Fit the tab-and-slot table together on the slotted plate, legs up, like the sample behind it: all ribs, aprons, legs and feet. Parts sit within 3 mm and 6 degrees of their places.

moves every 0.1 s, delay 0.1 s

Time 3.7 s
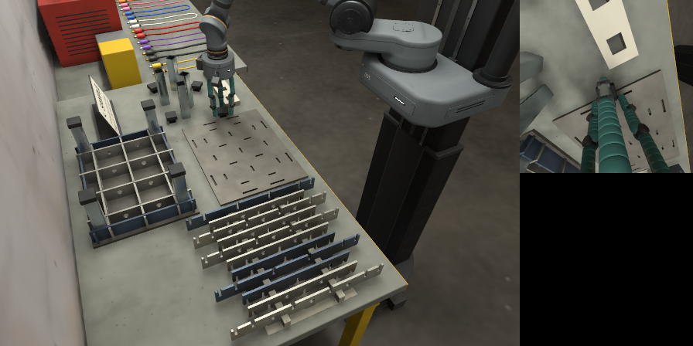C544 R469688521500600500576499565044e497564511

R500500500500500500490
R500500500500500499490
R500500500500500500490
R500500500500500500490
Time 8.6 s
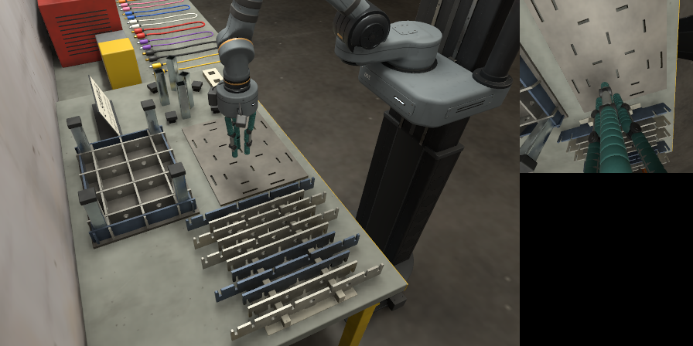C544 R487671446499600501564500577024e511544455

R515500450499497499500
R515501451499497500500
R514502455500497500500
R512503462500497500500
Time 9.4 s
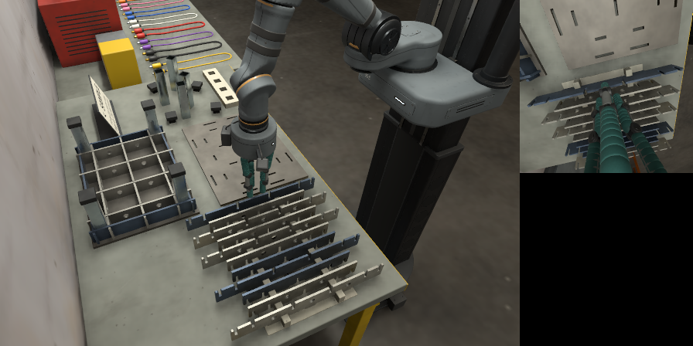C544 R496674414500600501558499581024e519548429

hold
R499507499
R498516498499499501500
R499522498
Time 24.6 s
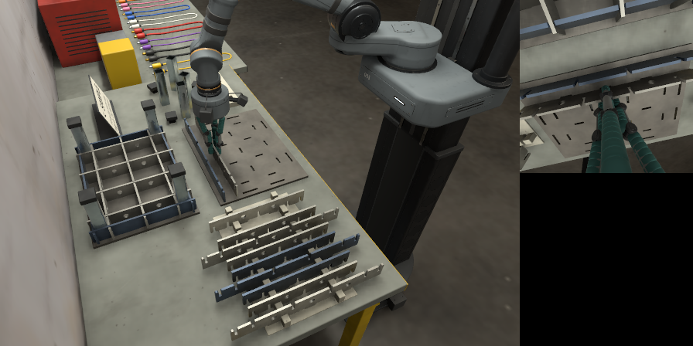C544 R467686466499600500419500558011e496561471

hold
hold
hold
R500501500500500500513
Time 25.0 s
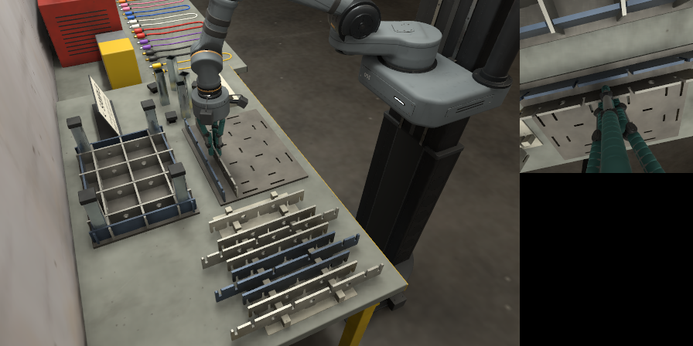C544 R467687466499600499419500558011e495561471

hold
hold
hold
hold
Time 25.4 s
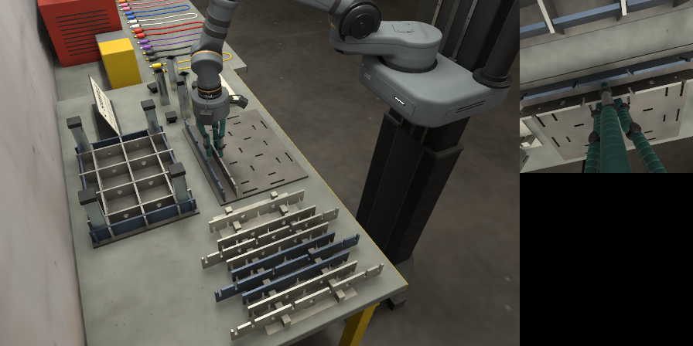C544 R467687466499600499419499558024e495562471

hold
R500489500
R501477499
R506470491500505499500
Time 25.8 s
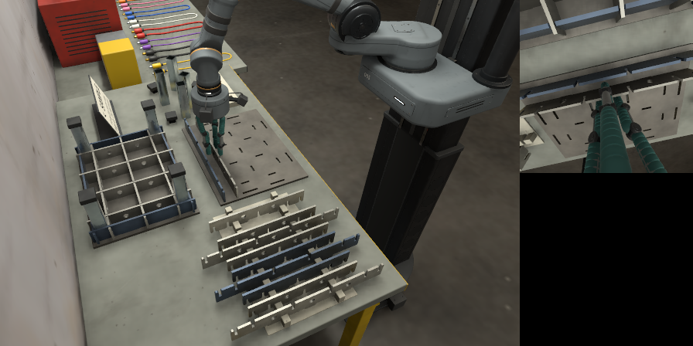C544 R466684466499600499419499558024e496560472

R511469481500511499500
R514478473500515500500
R517489468500518500500
R518497466500519499500
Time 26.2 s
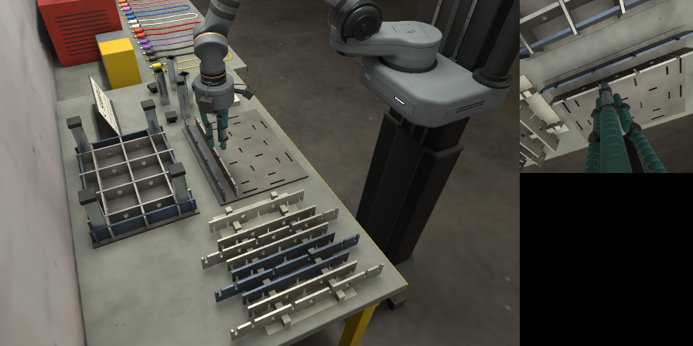C544 R472673457499600499430500572024e503550467

R517499466500519499500
R517500467500519499500
R518500467500519499500
R518500466500519500500
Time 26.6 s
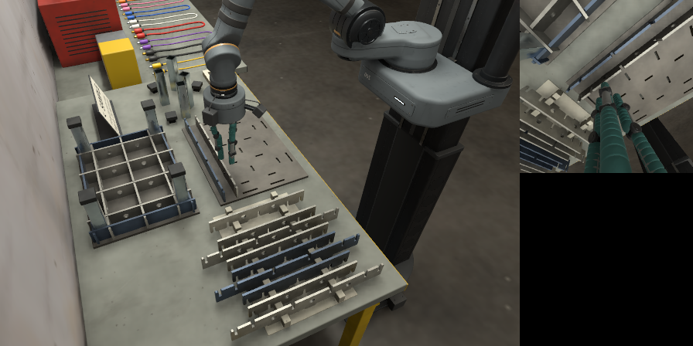C544 R479672442499600500455500589024e508548455

R518500467500519500500
R518500467500519500500
R517500467500519500500
R517500467500518499500
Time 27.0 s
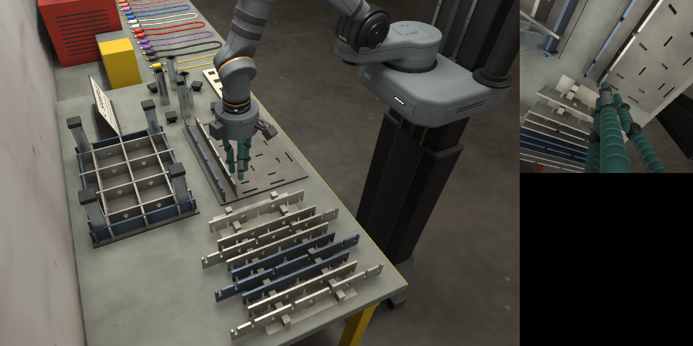C544 R487672427499600500482499598024e513547443

R518500466499519499500
R518500466499519500500
R517500467500519500500
R517500467500519500500
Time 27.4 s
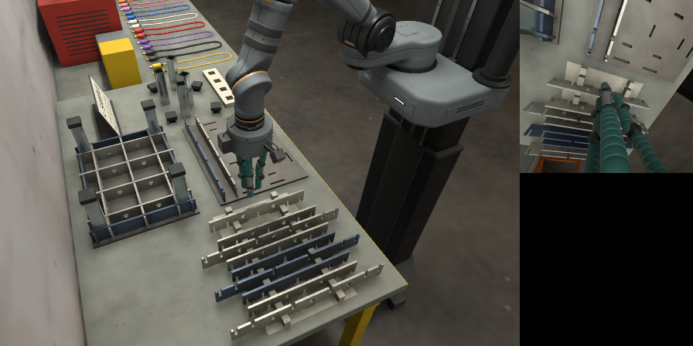C544 R495672412500600500511500599024e518547431

R518500466500519500500
R518500467500519500500
R517501467499518500500
R516502469499517500500
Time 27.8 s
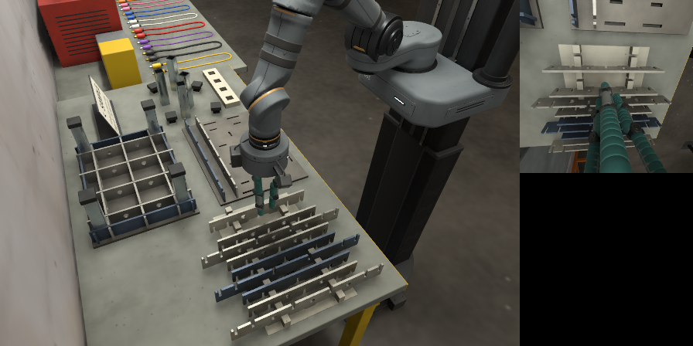C544 R503672397500600501540500592024e525549420

R514503474500515500500
R509506482500510500500
R505508490499506500500
R502505496
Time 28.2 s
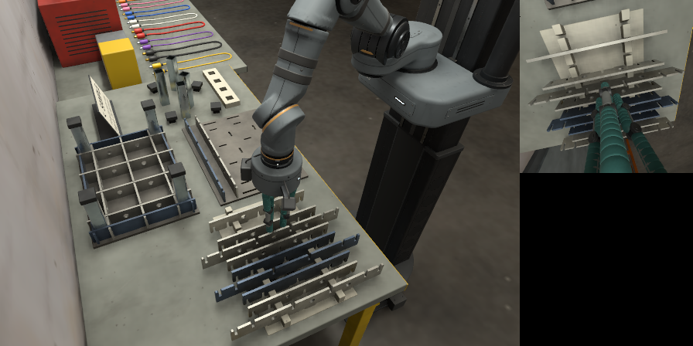C544 R508675387500600501557500582024e530551412

hold
hold
hold
R500507500
R500515500
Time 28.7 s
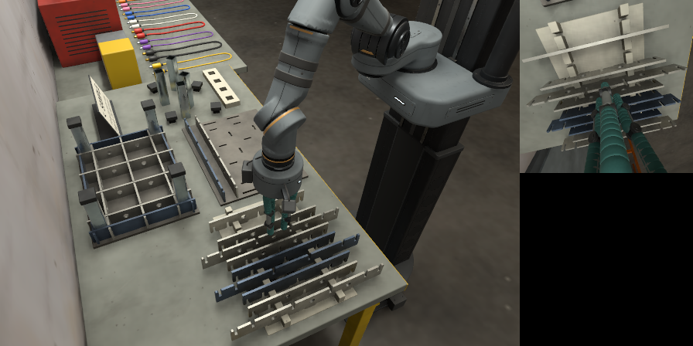C544 R508675386500600500558500581024e530552411

R500520500
R499520500
R500516500
R500511500500500501476
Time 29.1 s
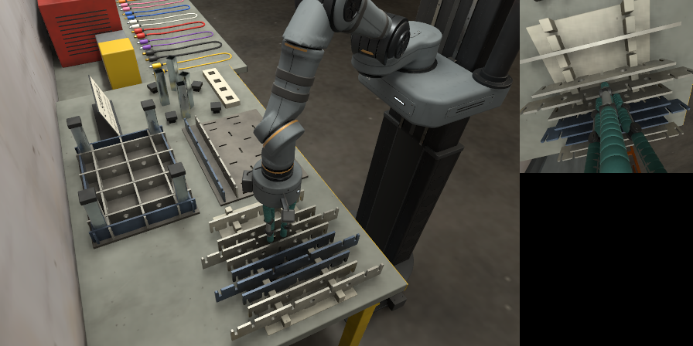C544 R508683386500600500558500581024e527558408

R500506500
hold
hold
hold
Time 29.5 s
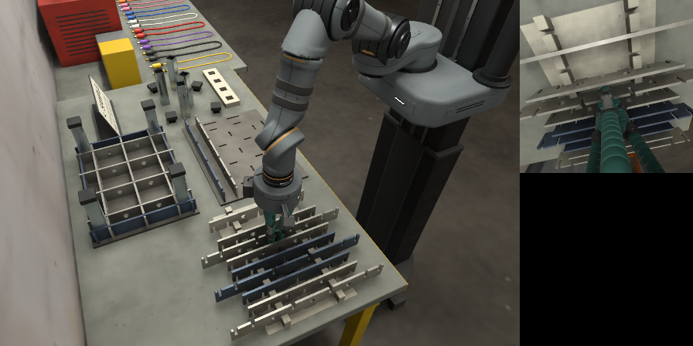C544 R508686386499600500558500581012e527560407

R500490500
R500479500
R500469500
R500464502500499500500e507477517
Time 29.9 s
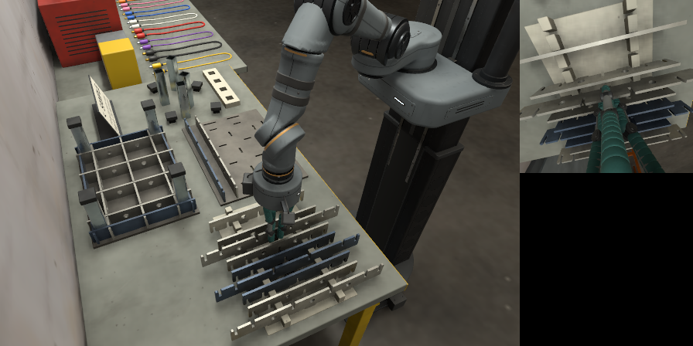C544 R508682386500600500558500581012e528557408

R497470512500494500500
R494480523500489499500
R493489531500485499500
R491493534500483500500
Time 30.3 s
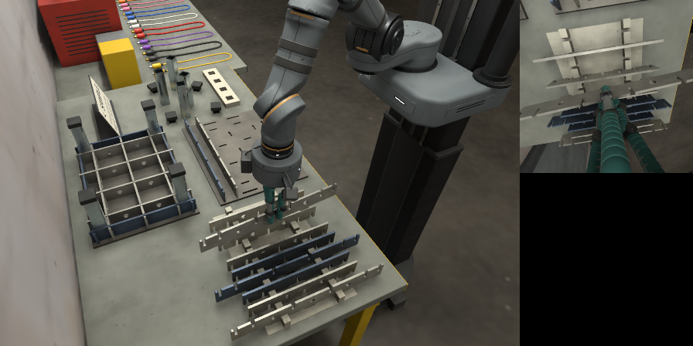C544 R507670391499600500550501587011e529548417

R491496536500483500500
R492498536501483499500
R491499535501483499500
R491499535501483500500
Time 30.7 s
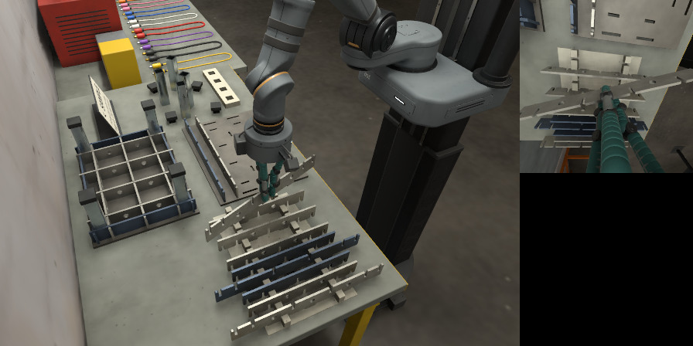C544 R503669407499600499525501597011e525544428

R491498536500482500500
R492498536500482500500
R492498536501483500500
R491499535501483500500
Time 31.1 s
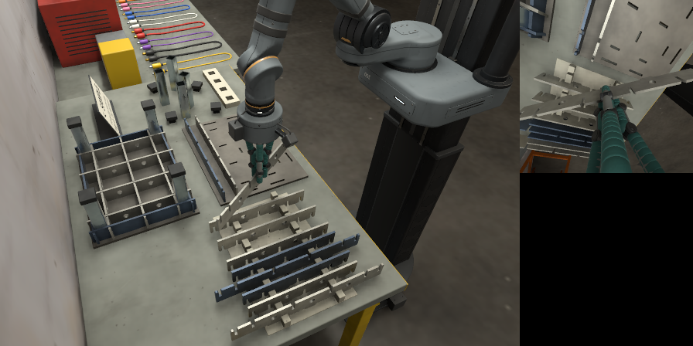C544 R499669423500600499497501600011e521542439

R491499535501483500500
R491498536500483500500
R491498536500482500500
R491498535500483500500
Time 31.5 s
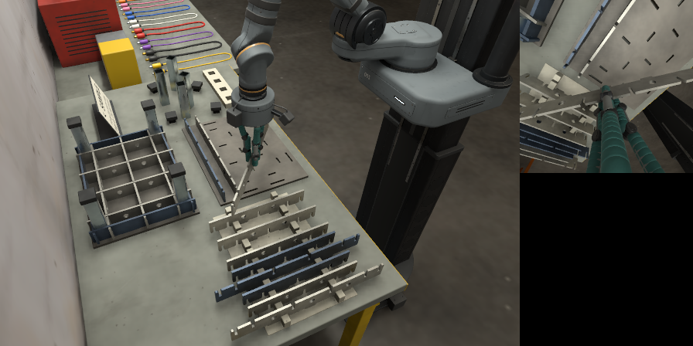C544 R495669439500600499470500595011e517541451

R492499535501483500500
R492499535501483500500
R492499535500483500500
R491500535500483500500
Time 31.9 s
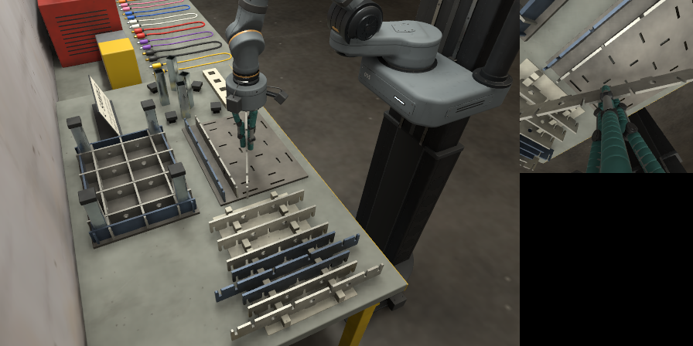C544 R491669454500600500445500583011e513541463

R491504536500483500500
R491509534500483501500
R493519527501487501500
R496527518501491500500
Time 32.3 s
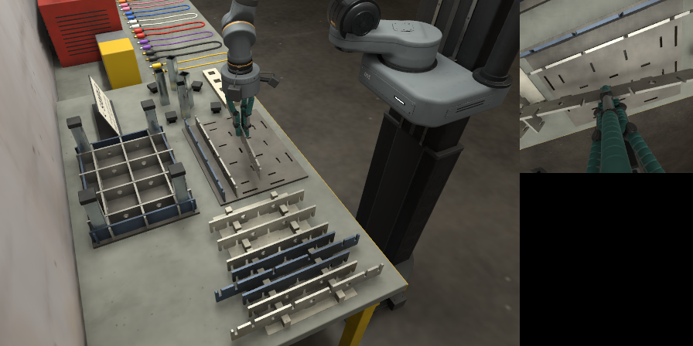C544 R487672470500600499424501565011e509543476

R498524508
R499516502500499501500
R501506500
hold
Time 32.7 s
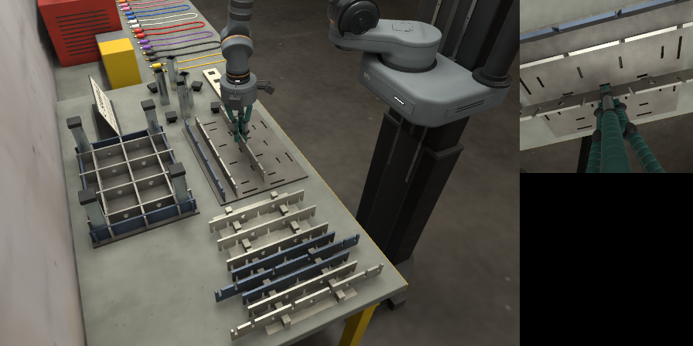C544 R486683475500600500419500559011e502552478

hold
hold
R499501499500499499500
R500503499
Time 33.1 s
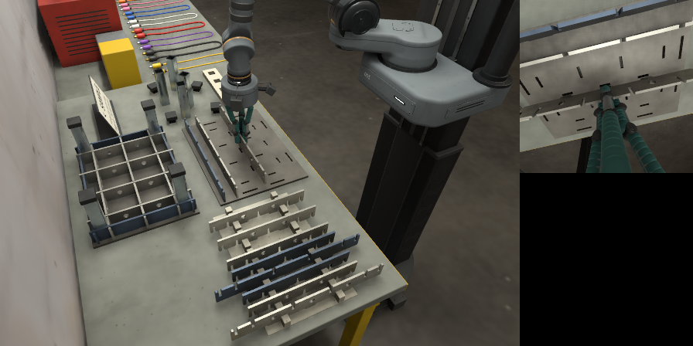C544 R486683475499600500419500559011e502552478

R500504500
R500503500
R500503500
R500503500
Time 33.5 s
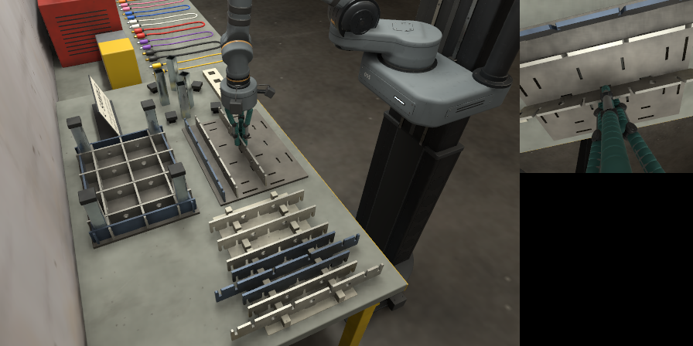C544 R486685475500600500418500558011e500554477

R500503500
R500503500
hold
hold
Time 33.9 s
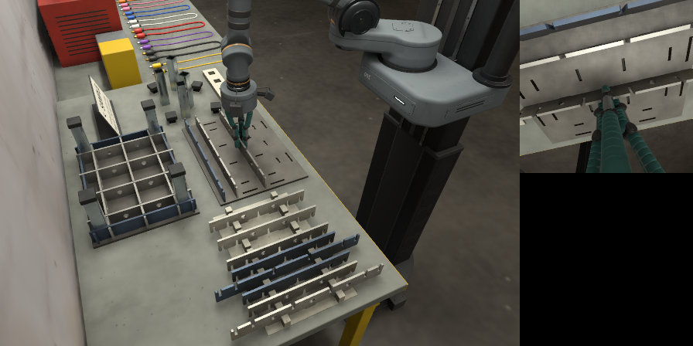C544 R486687475500600500419500558011e499556477

R501501500500500500513
hold
hold
R500500500
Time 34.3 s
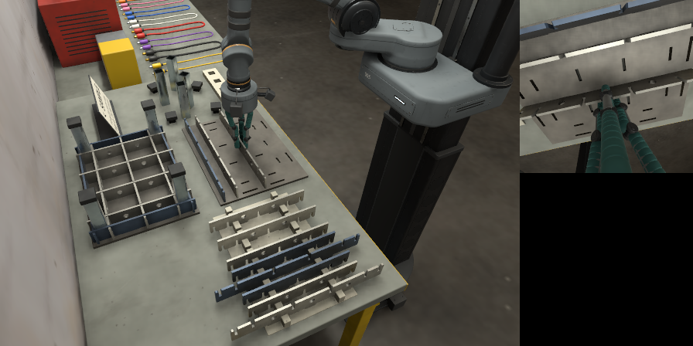C544 R486687475500600500419500558018e499556477

hold
hold
R500490500
R501479498
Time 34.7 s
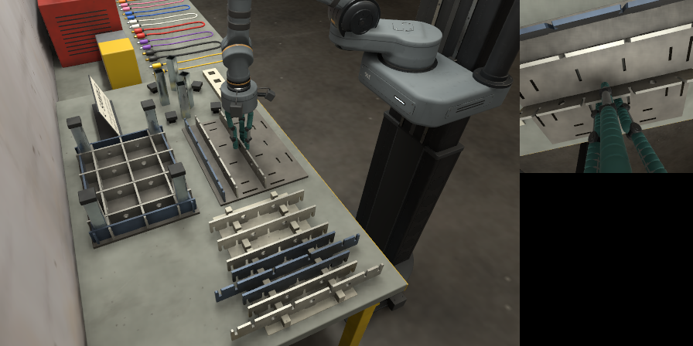C544 R486687475500600500419500558024e499556477

R504470489500504500500
R507467478500508500500
R511477465500512500500
R515489454500516499500
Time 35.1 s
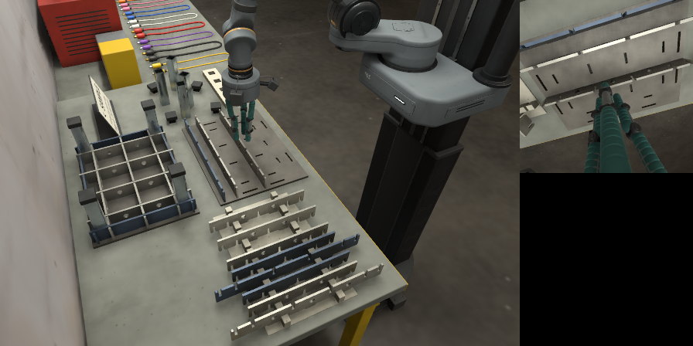C544 R488674468499600499424500565024e507546474

R516496449500517499500
R516499449500518500500
R517500449500518500500
R517500450500518500500
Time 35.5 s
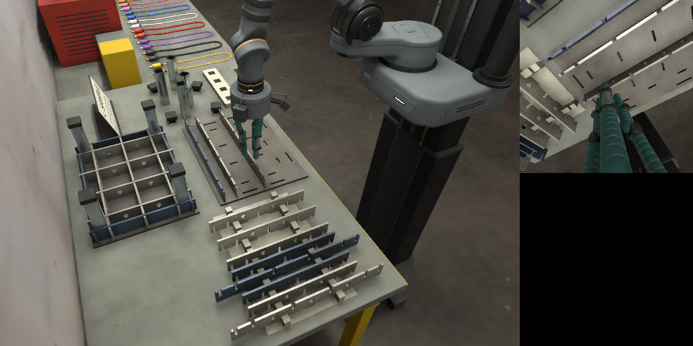C544 R495672446500600500444500583024e513543457

R516500450500518500500
R516500449499518500500
R516500449499517500500
R516500449500517500500
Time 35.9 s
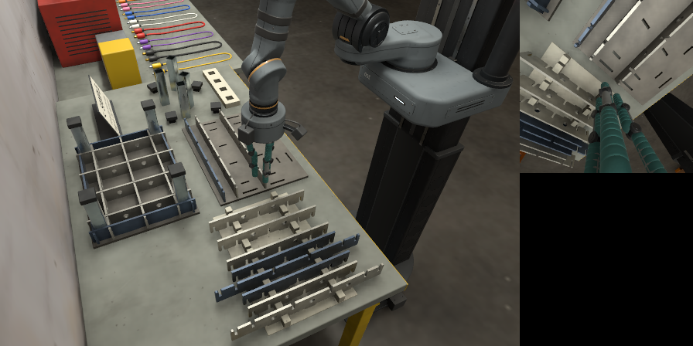C544 R502672423499600500468500595024e519543439

R516500450500518499500
R516500449499518500500
R516500450499517500500
R517500450499517500500
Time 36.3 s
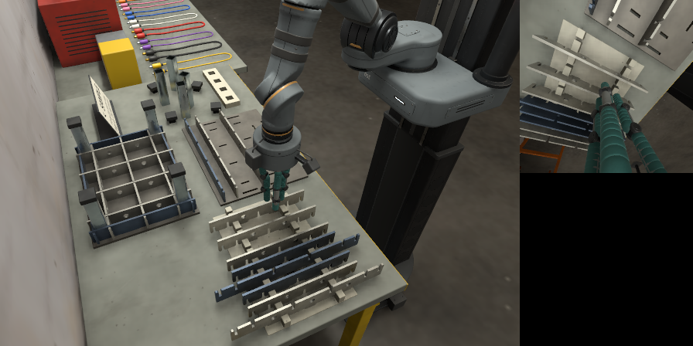C544 R509672400500600500495500600024e527546423

R516500449499518500500
R516500449500518500500
R516500450500517500500
R516500450499517501500
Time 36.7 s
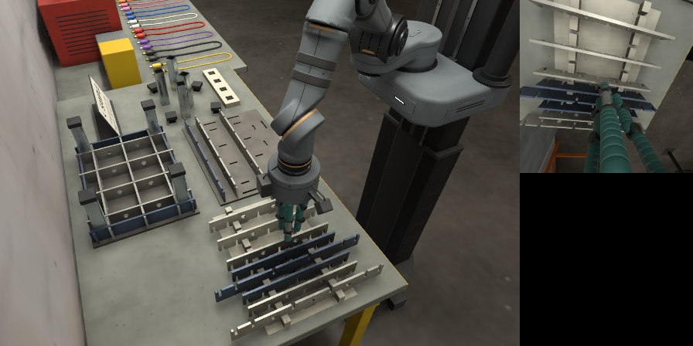C544 R516672378501600501522499597024e535551409

R516500449499518501500
R516500450499517501500
R515502454499516500500
R512504461499514500500
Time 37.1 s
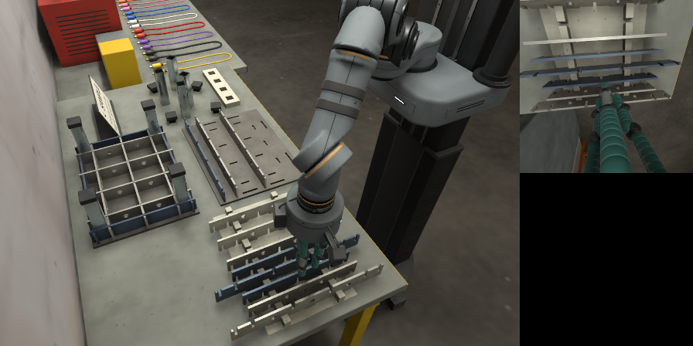C544 R524672356500600501547499588024e543558396

R508506473499509500500
R504508486499504501500
R501505495
R500501499499500500500
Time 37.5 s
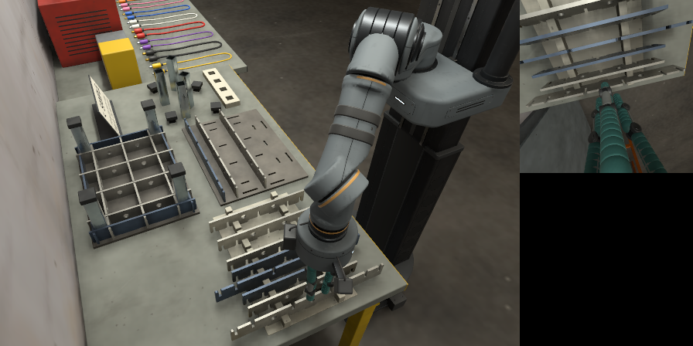C544 R527675345500600501558500581024e547566389

R500500500
R500500500500500500500
hold
R500501500
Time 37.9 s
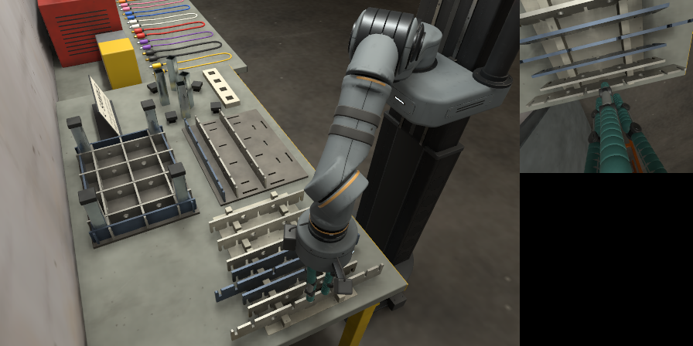C544 R527675345500600500558500581024e547567389

R499507500
R498514499
R499520499
R500521499
